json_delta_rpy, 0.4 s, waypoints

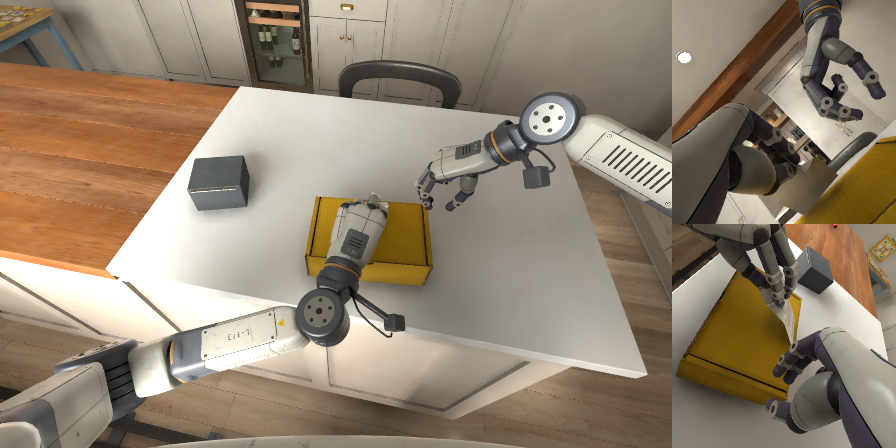R 532 -199 136, 1 0 -100, 26 96 0, 23, tips 15 28 124, 23 66 125, 6 66 125, -10 40 66, -21 39 59. L 506 -69 145, 87 -20 -45, -38 32 -87, 0, tips 15 -43 124, 24 -51 125, 6 -52 125, -10 -43 56, -22 -42 51. Base. Head 0 52. Camera 126 0 592, 62 0 -79, 0 -100 0

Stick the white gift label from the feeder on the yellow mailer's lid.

{"right": {"position": {"x": 4.7, "y": 19.8, "z": -3.9}, "thumb": {"thumb_x": -0.1, "thumb_y": -0.6, "thumb_z": 0.1}, "index": {"index_x": 0.3, "index_y": -1.4, "index_z": -0.8}, "middle": {"middle_x": 0.0, "middle_y": -0.6, "middle_z": -0.2}, "ring": {"ring_x": 0.0, "ring_y": 0.0, "ring_z": 0.1}, "little": {"little_x": 0.4, "little_y": 0.0, "little_z": -0.5}}, "left": {"position": {"x": -13.5, "y": 0.7, "z": -17.3}, "rotation": {"roll": -5.4, "pitch": 4.9, "yaw": 9.3}, "thumb": {"thumb_x": 2.5, "thumb_y": -9.8, "thumb_z": -3.4}, "index": {"index_x": -2.0, "index_y": 5.8, "index_z": -2.2}, "middle": {"middle_x": -0.6, "middle_y": 4.9, "middle_z": -2.9}, "ring": {"ring_x": -0.3, "ring_y": 0.6, "ring_z": 0.1}, "little": {"little_x": 0.7, "little_y": 0.8, "little_z": 0.8}}, "base": {"forward": 0.2, "left": 0.6, "turn_left": 0.0}, "head": {"pan": -0.2, "tilt": -0.1}}
